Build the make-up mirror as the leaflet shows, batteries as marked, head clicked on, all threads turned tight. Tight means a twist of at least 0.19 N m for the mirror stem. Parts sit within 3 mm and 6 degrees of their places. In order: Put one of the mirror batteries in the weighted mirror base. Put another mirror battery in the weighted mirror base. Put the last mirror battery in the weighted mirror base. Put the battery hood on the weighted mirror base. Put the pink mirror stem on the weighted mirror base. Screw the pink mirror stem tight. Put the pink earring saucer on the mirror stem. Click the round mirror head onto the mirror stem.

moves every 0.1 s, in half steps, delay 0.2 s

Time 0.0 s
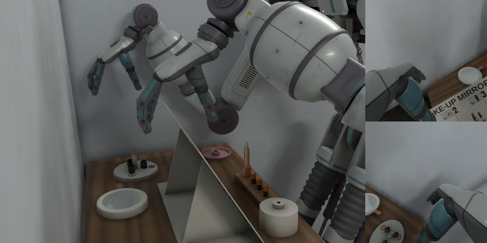C517 R438566570501600500402501480119t521486652i530630654m506630655e525601593 L489558448500600500598500521119t521514652i530370654m506370654e590556382

hold
B499502498
B497507491
B495513482
B492520473
B490526466
B488531460
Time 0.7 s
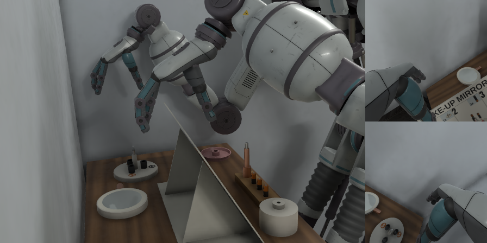C517 R441566573501600500401501483119t521486652i530630654m506630655e528601593 L487558449500600500598500517119t521514652i530370654m506370654e588556380

B487534456
B486536453
B486536453
B487535454
B488532457
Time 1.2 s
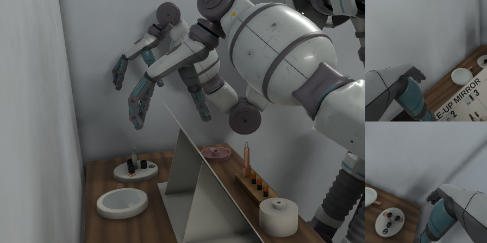C517 R457566582501600500400501498119t521486652i530630654m506630655e546601589 L484558453500600500600500502119t521514652i530370654m506370654e573556370

B489528462
B490523469
B493518476
B496512485
B498505494
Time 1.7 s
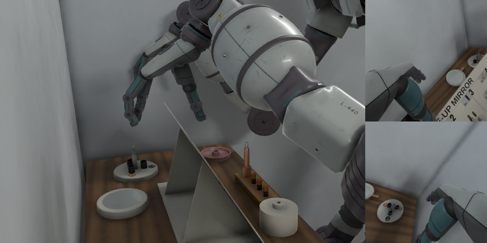C517 R473566588501600500401501512119t521486652i530630654m506630655e563602583 L482558456500600500599500488119t521514652i530370654m506370654e557556362

hold
hold
hold
hold
hold
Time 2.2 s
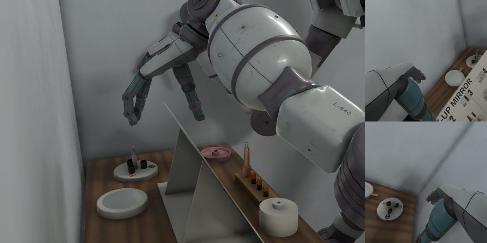C517 R475566590501600500401501514119t521486652i530630654m506630655e566601581 L481558457500600500599500486119t521514652i530370654m506370654e555556361

hold
hold
hold
hold
Li501500500
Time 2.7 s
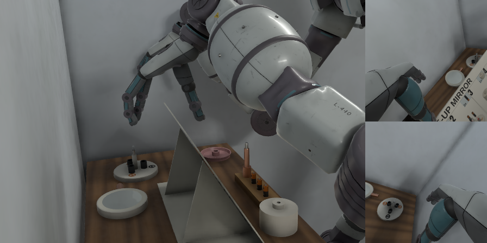C517 R475566589501600500401501514119t521486652i530630654m506630655e566601581 L481558457500600501599500486119t521514652i530370654m506370654e555556361

Li502500500m502500500
Li503500500m503500500
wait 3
Li501500500
hold
hold
Ri501500500
Ri502500500m502500500
Ri503500500m503500500
hold
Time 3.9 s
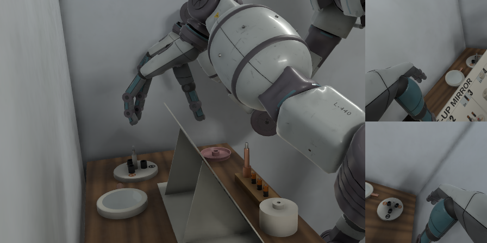C517 R475566589501600500401501514119t521486652i530629654m506630655e566601581 L481558457500600500599500486119t521514652i534371654m509370654e555556361

hold
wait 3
R506500489507496503500t500503501i501494501m500497500e512504514 Lt500497501i500506501m500503500
R514502473515494506500t500506501i501490501m500493500e526508524 Lt500494501i500510501m500507500
R525506456523492506500t500509501i500489500m500490500e538514520 Lt500491501i500511500m500510500
R533508440528492508500t500510501i500490500m500489500e544516511 Lt500489501i500510500m500511500
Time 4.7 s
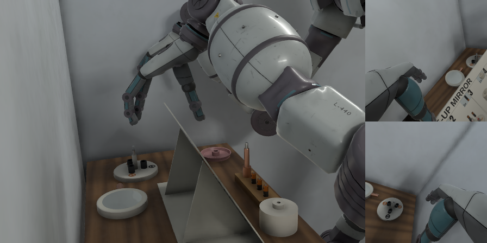C517 R476566589500600501401500513119t521487652i533628654m509630654e566602582 L481558457500600500599500486119t521513652i534372654m509370654e555556361

R539512429530490509500t500511500i500490500m500489500 Lt500489500i500510500m500511500
R544516422530490509500t500511500i500490500m500489500 Lt500489500i500510500m500511500
R546520420527490506500t500510500i500489500m501489500 Lt500490500i500511500m500511500
R548522422525490504500t500510500i500489500m501489500 Lt500490500i500511500m500511500
R547524424523492503500t500510500i500489500m500489500 Lt500489500i500511500m501511500
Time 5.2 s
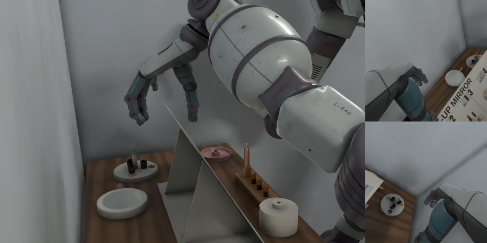C517 R484568574491596526401490504088t522503653i534610655m509613654e578606586 L481558457500600500599500486088t522497653i534391655m509387654e555556361

R547528426518492501500t500510500i500489500m500489500 Lt500490500i500511500m501511500
R547528426514490500500t500509500i500489500m500489500 Lt500491500i500511500m500511500
R549530427512490498500t500509500i500489500m500489500 Lt500491500i500511500m500511500
R550530429510492496500t500509500i500489500m500489500 Lt500491500i500505500m500511500
R548532432507492495500t500510500i500489500m500489500 Lt500490500i500504500m500505500
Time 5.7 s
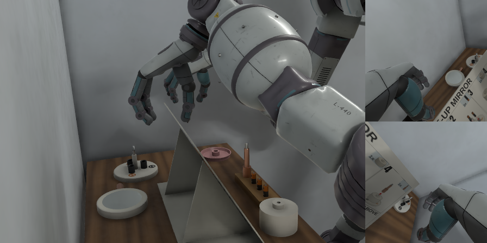C517 R497575554485589544401487493056t522518654i534592655m509595655e588610585 L481558457500600500599500486055t522482654i534408655m509405654e554556361

R548532432503490495500t500510500i500495500m500489500e525512480 Lt500501500m500501500
R548534434501490494500t500511500i500495500m500495500e527512480 Lt500491498i499507499m500505499
R549536436499492492500t500501500i500498500m500499500e532512475 Lt500499500i500501500m500502500
R549534436497492492500t501509497i499493498m500495498e536512472 Lt500498500i500501500m500501500
R549538436493490491500t500502500i500499500m500498500e542512473 Lt501490498i500504499m500505498
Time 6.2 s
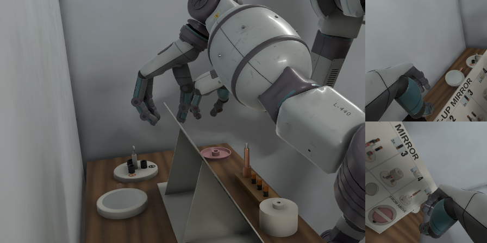C517 R510583536484586548402491484026t522532654i534579655m509579655e595613580 L481558457500600500599500486037t521472653i533416655m509414654e554556361

R549538438491490491500t500502500m499500500 Lt500498500i500499500m500499500
R549538440489490492500t500509498i500497499m500497499
R550540442486490490500t499500500i500501500m500500501 Lm500497501
R548542444482490489500t500501500i500500499m500499500e551506492
R548544446480488489500t500507499i500498500m500497499e544502509 Li500499500
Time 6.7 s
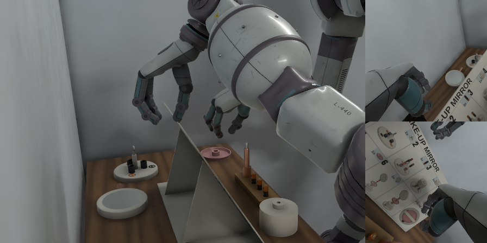C517 R523592519486590542403496476018t522538653i533575654m509577654e607616573 L481558457500600500599500486029t522466653i533418654m509417654e555556361

R548546448478488489500t500499501i500502501m500501500e553502512
R547546450474488488500e564500508
R545546452472490488500e570498509
R544544457472490488500e569494515
R537542466474490490500e566492518
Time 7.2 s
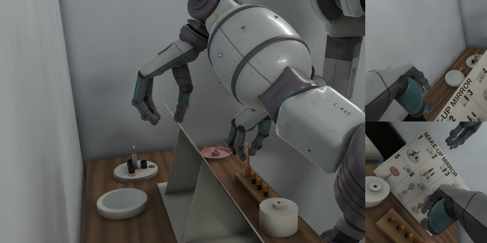C517 R536604504492597524406501467015t522541653i533576655m509576654e621617573 L481558457500600500599500486032t521468653i533416654m509416654e554556361

R528536473478492491500e568492508
R520532483483496493500e555492503
R513522490487498496500e536494509
R505512495
hold
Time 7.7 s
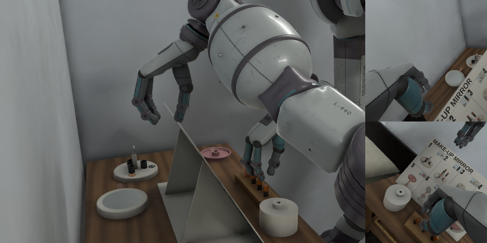C517 R545615494500600503408501460018t521539653i533577655m509577654e637615575 L481558457500600501599500486032t521468653i533416654m509416654e555556361

hold
hold
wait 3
R500512502
R500524502
R500532502
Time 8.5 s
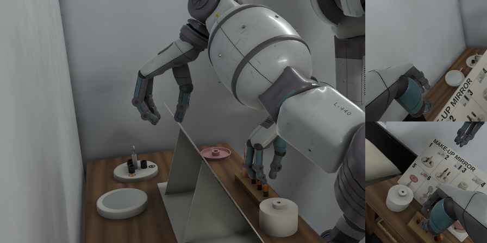C517 R546616493501600500409501460018t521539653i533577655m509577654e639615576 L481558457500600500599500486032t521468653i533416654m509416654e555556361

R500532500
R502528500
R502520500
R500510500
hold
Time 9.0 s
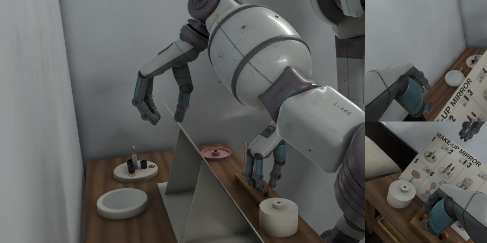C517 R546623494501600500409501460018t521539653i533577655m509577654e643614579 L481558457500600500599500486032t521468653i533416654m509416654e554556361

hold
Rt500502500i500498500m500498500
Rt500506500i500494500m500495500
hold
Rt500505500i500494500m500495500
Rt500505500i500494500m500495500
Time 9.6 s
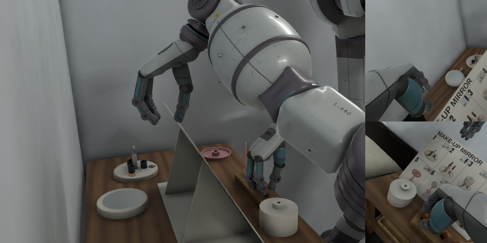C517 R546625494501600500409501460011t521542653i533574655m509574654e643614579 L481558457500600500599500486032t521468653i533416654m509416654e554556361

Rt500500499i500499500m500495500
Rt500501499i500497499m500499500
Rt501506498i499496498m500499499
Rt501511497i499494498m500498498
hold
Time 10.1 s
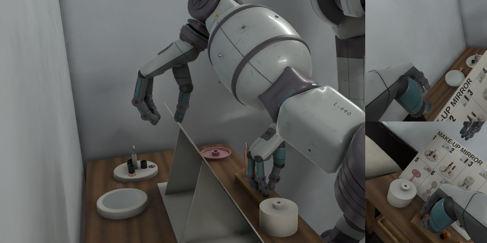C517 R546625494501600500409501460006t521544653i534570655m509570655e643614579 L481558457500600500599500486032t521468653i533416654m509416654e554556361

hold
Rm500496499
Rm499496498
hold
hold
R500480500 L503498506511502502500
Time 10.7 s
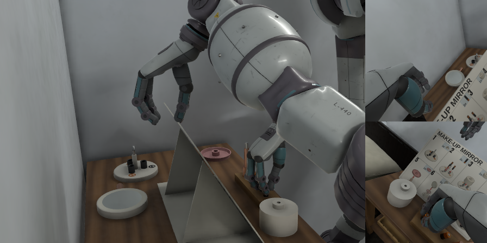C517 R546625494501600500409501460003t521546653i534569655m509570654e643614579 L481558457500600500599500486032t521468653i533416654m509416654e554556361

R500458502496500499500i499494498 L508498515525506506500
R495448507483500497500t501509498 L517494532540508510500
R488452514471502494500 L526492549551512512500
R472448531454504491500t501510497 L533490568557514515500
R460442543439504487500t502510497i498493498m500496499 L535490580559514515500
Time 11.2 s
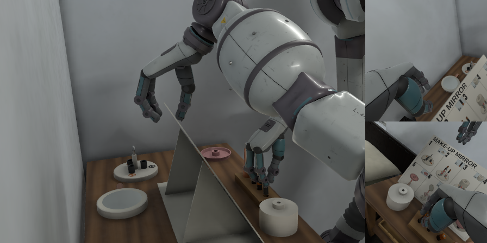C517 R546619494501600497409500460002t521546653i534569655m508569654e642614579 L482558460497599512599505484032t521468653i533416654m509416654e563558358

R449436551433504488500t502511497 L536492587561514515500
R446436555433506488500t502510497i498492497m500496498 L535494592563514514500e599614574
R442436556433506486500 L537494595563512514500
R440436556433506486500 L538492597563512514500
R438438556431506487500 L535494596557512513500
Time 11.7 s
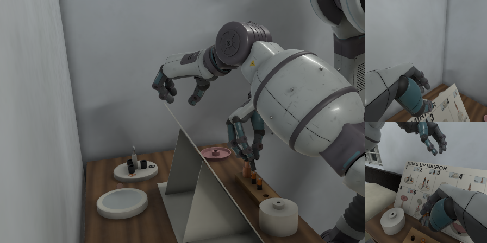C517 R536602502510584447407490466001t521547653i534569655m508569654e642611592 L491554484490576564593530480032t521468653i533416654m509416654e586580367

R438438556431506487500e495502497 L528498587549510513500
R436438555431506489500e490510473 L519500568536506509500
R435440553433506486500e483518454 L511504547523504504500
R435440553433506486500 L506504525
R435440551433506486500
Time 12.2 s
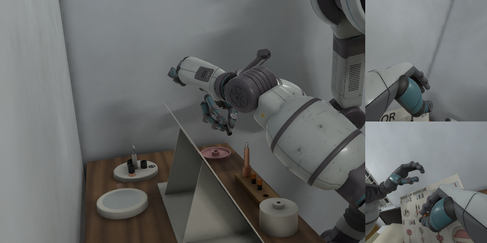C517 R520582515515537408404484478001t521547653i534569655m508569653e640610596 L499551508490539592588547489032t521468653i533416654m509416654e603599388

R438442546435506488500
R443450539442504489500e469512460
R456460529454504491500e477506483
R469472521468504493500e485502494
R483486511481502495500e493502495 L500500502
